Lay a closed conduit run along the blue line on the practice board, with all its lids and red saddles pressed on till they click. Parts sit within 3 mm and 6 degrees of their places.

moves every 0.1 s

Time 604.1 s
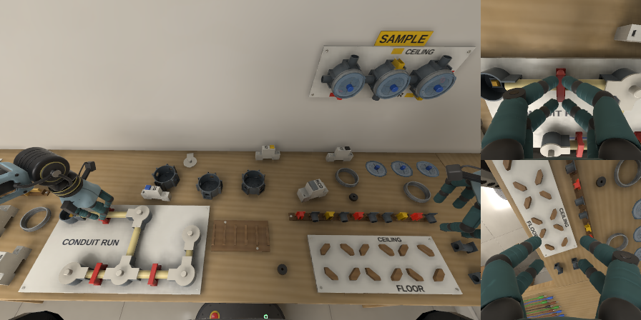C552 R608601294500600500535500594049t518467631i519533631m481533631r481467631e624550219 L396642313501600500600499499003t519509631i519489631m481489631r481509631e372556246 E500552

Li500504500m500504500r500495500
L500502499501500501500i500504500m500504500r500497500
L500506499t500499500i500503500m500503500r500499500
L500509499t500496498i500505498m500505498r500494497
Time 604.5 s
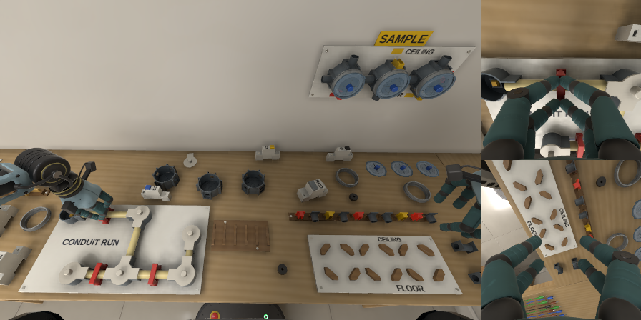C552 R608601294500600500535500594049t518467631i519533631m481533631r481467631e624550219 L396642313500600501600500499000t518506631i519492631m481492631r481506632e372556246 E500552

L500510499500500501500t500493497i500509496m500508496r500490496
L499512499r500491496
L498513499
L497513499i500509496m500509496r500491496
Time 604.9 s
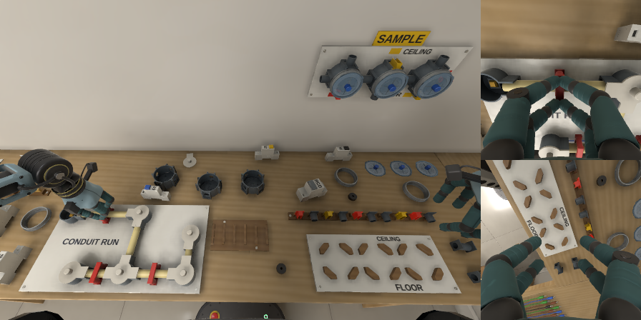C552 R608601294500600500535500594049t518467631i519533631m481533631r481467631e623550220 L396643314499600501600501499000t518504631i519492631m481492631r481504630e371557248 E500552

L497513499t500493497i500510495m500511496r500490496
L497511499i500512495m500512495r500489495
L497508499t500492496i500513494m500513494r500488494
L497505499t500491496i500514494m500514494r500486494
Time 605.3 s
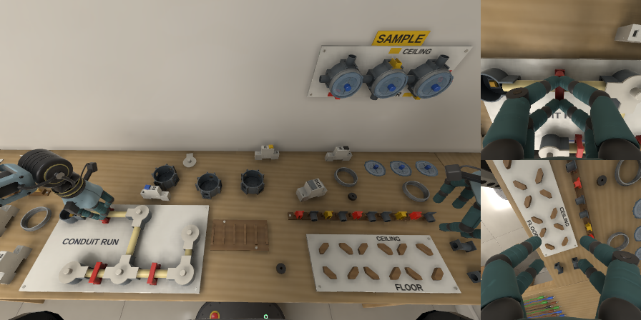C552 R608601294500600500535500594049t518467631i519533631m481533631r481467631e623550220 L395643314499600501600501499000t519504631i519492631m481492631r481504630e371557248 E500552

L497502499t500490496i500516493m500516493r500485493
L498500499t500489495i500517492m500517492r500484492
Lt500488494i500518491m500518491r500483491
Lt500487493i500519490m500519490r500481490
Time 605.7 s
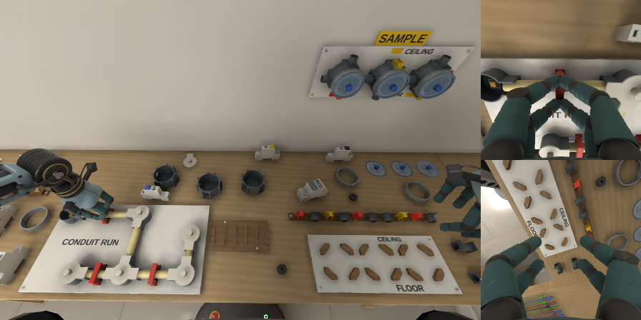C552 R608601294500600500535500594049t518467631i519533631m481533631r481467631e624550219 L396642313500600501600500499000t518504631i519492631m481492631r481505631e372557247 E500552

Li500520489m500520489r500480489
Lt500486492i500521488m500521488r500479488
Lt500485492i500522487m500522488r500478487
L498499499m500522487
L498490499t500492495i500515492m500515492r500486492
L498479499t500505499i500500498m500500498r500502498
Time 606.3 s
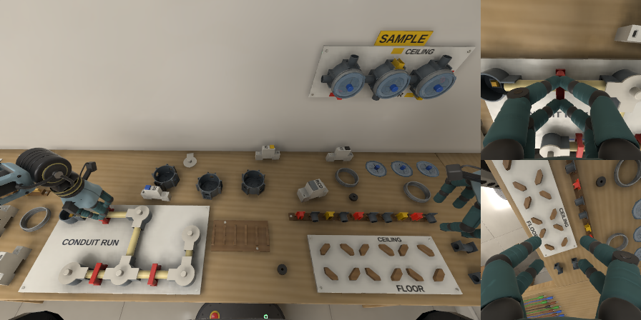C552 R608601294500600500535500594049t518467631i519533631m481533631r481467631e624550219 L396641313500600501600500499000t519504630i519493631m481493630r481504630e372556246 E500552

L502466501t500514500i500489500m500489500r500514500
L509461506500499500500t500514501i500488501m500488501r500514501
L520463516500494500500
L530469527500487500500
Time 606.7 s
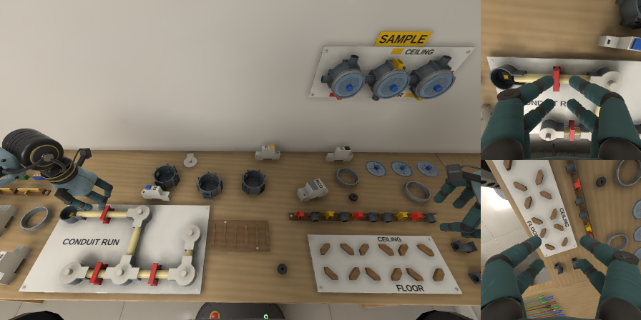C552 R608601294500600500535500594049t518467631i519533631m481533631r481467631e624550219 L400629316499600501600501503020t519519631i519483631m481482631r481517631e372555246 E500552

L542480537499476500500t500501500
L550488544499466499500
L556495549500461499500i500499500
L559497551500461500500
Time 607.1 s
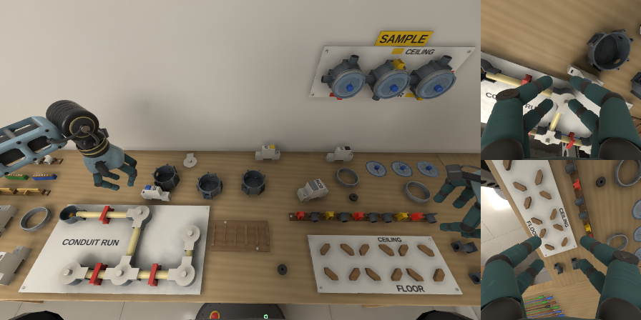C552 R608601294501600500535500594049t518467631i519533631m481533631r481467631e624550219 L414625329500600500594500534021t519519631i519482631m481481631r481519631e377560263 E500552

L561499551501463500500
L561499552501464500500e548510560
L561500552501463500500
L559501551501462500500
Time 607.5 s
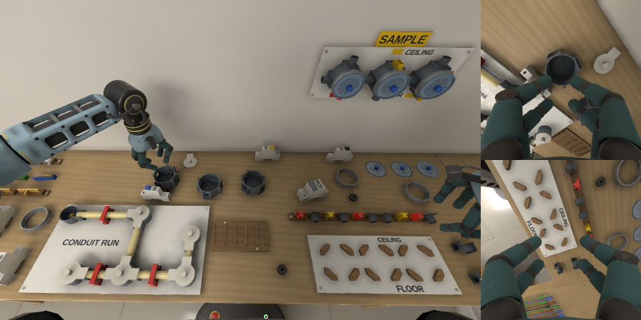C552 R608601293501600500535500594049t518467631i519533631m481533631r481467631e624550218 L436625349500600499567501574022t519519631i519481631m481481631r481519631e392564283 E500552

L554503547501463500500
L547507541501467500500
L537515532502477500500
L527521523
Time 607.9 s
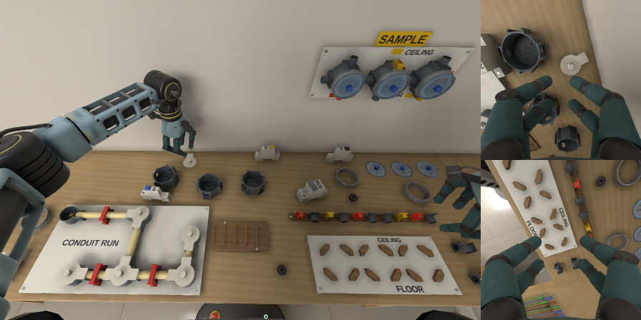C552 R608601293500600500535500594049t518467631i519533631m481533631r481467631e623550218 L452628362500600499538501593022t519519631i519481631m481481631r481519631e411566296 E500552

L515518513
L506511506
hold
hold
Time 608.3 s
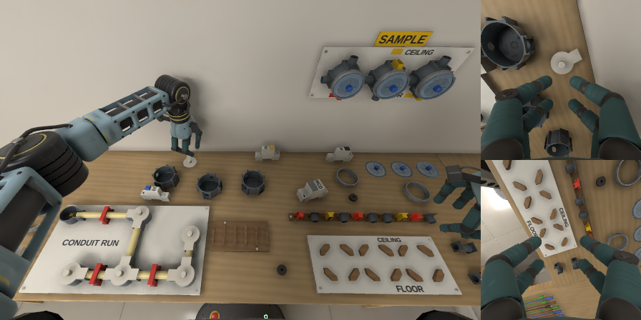C552 R608601293500600500535500594049t518467631i519533631m481533631r481467631e624550218 L455632365500600500536500593022t519519631i519481631m481481631r481519631e418568298 E500552

hold
hold
L498516500
L498531500
L498542500
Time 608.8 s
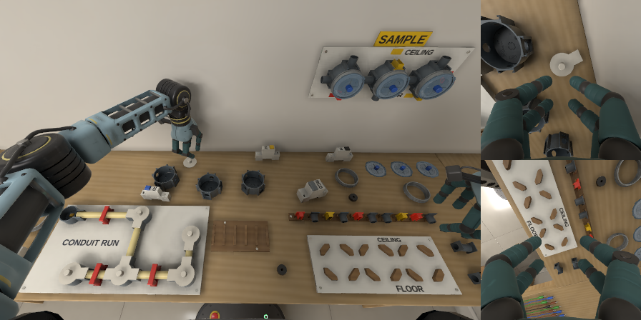C552 R608601293500600500535500594049t518467631i519533631m481533631r481467631e624550218 L454636366500600500536500593022t519519631i519481631m481481631r481519631e419570298 E500552

L498542500
L499536500501501500500
L499528499
L499517499
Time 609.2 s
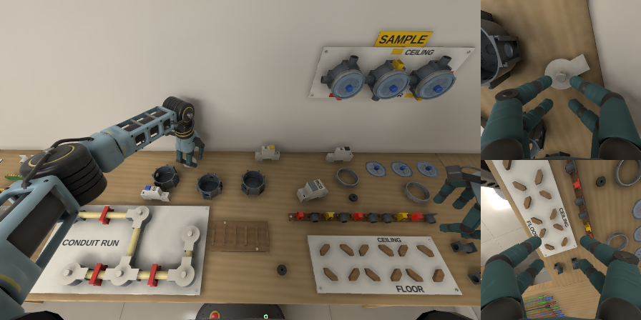C552 R608601293500600500535500594049t518467631i519533631m481533631r481467631e624550218 L454649366500600500537500593022t519519631i519481631m481481631r481519631e424574298 E500552

hold
hold
hold
hold
Lt500495500i500505500m500505500r500495500
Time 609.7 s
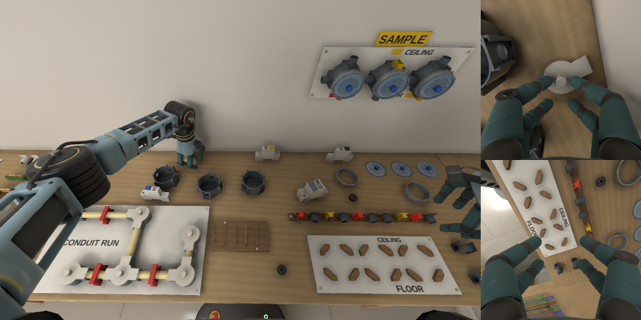C552 R608601293500600500535500594049t518467631i519533631m481533631r481467631e624550218 L454651366500600500537500593021t519519631i519481631m481481631r481519631e425575298 E500552

hold
L500499499t500495500i500505500m500505500r500495500
Lt500495500i500505500m500505500r500495500
Lt500495500i500505500m500505500r500495500
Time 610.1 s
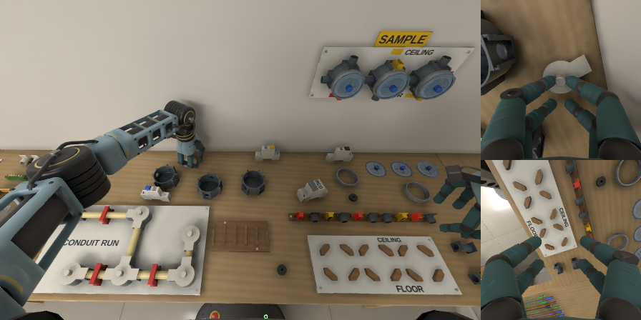C552 R608601293500600500535500594049t518467631i519533631m481533631r481467631e624550218 L454651366500600500537500593011t519513631i519486632m481487631r481512631e425575298 E500552

Lt500501500i500501500m500505500r500495500
Lt500501499i500500499m500505500r500495500
Lm500505500r500495500
Lt500499500i500502500m500503500r500497500
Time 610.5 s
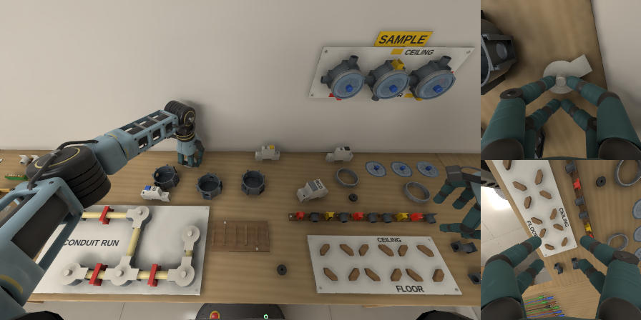C552 R608601293500600500535500594049t518467631i519533631m481533631r481467631e624550218 L454651366500600500537500593013t519514631i519485631m481493631r481507631e425575298 E500552

Lt500491497i500514495m500510495r500489495
Lt500484493i500525488m500521487r500479487
Lt500479489i500531481m500528480r500472480
L499494498m500527482
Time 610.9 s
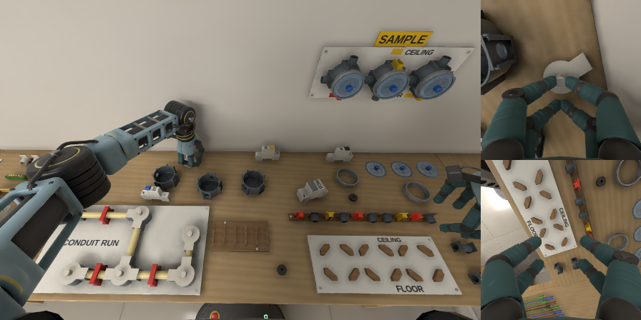C552 R608601293500600500535500594049t518467631i519533631m481533631r481467631e624550218 L454651366500600500537500593007t519512630i519488631m481495630r481505630e425575298 E500552

L499485498
L498474498r500474482
L498466498
L493459495
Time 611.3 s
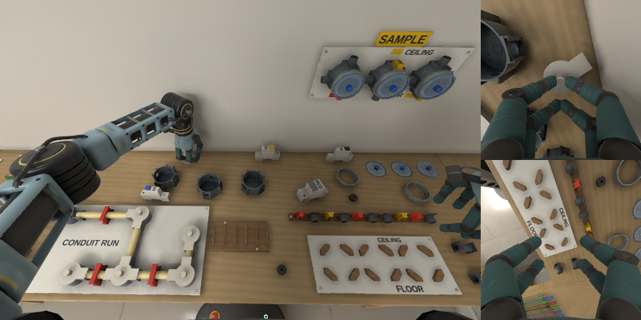C552 R608601293500600500535500594049t518467631i519533631m481533631r481467631e624550218 L454643366500600501537499593007t519512630i519488631m481495630r481505630e421573298 E500552

L486451491
L476452484499505500500
L466459478499514500500
L456472472499526500500
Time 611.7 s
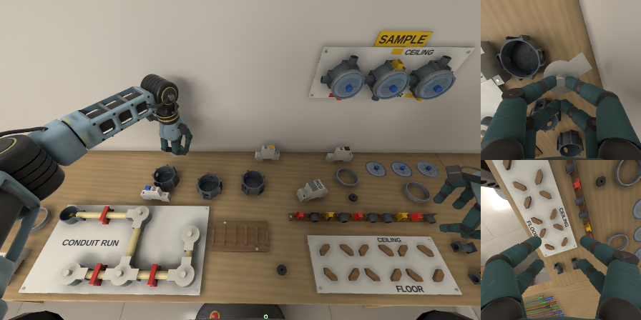C552 R608601293500600500535500594049t518467631i519533631m481533631r481467631e624550218 L448629362499600501542499591007t519512630i519488631m481495630r481505630e409567295 E500552

L446484465499536500500
L438493460499541500500
L432498456499541500500
L430500454499540500500
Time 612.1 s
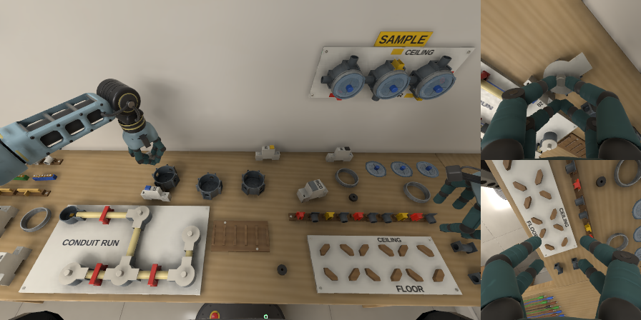C552 R608601293500600500535500594049t518467631i519533631m481533631r481467631e624550218 L429625350500600501576500565007t519512630i519488631m481495630r481505630e391564283 E500552

L429500454499539500500
L430500454499539500500
L430500454499539500500
L430500454499539500500
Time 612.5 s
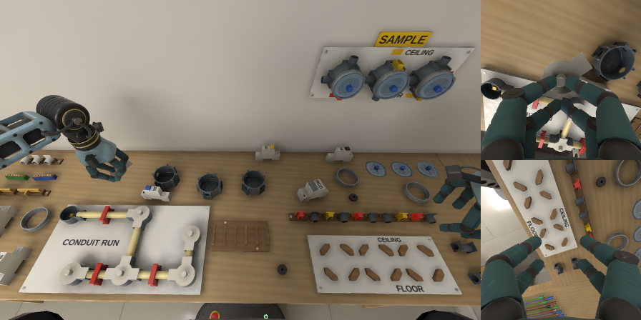C552 R608601293500600500535500594049t518467631i519533631m481533631r481467631e624550219 L403625333500600501598500520007t519512630i519488631m481495630r481505630e378560264 E500552

L430500454499539500500
L432500456499541501500
L435501458499544501500
L441505462499542501500
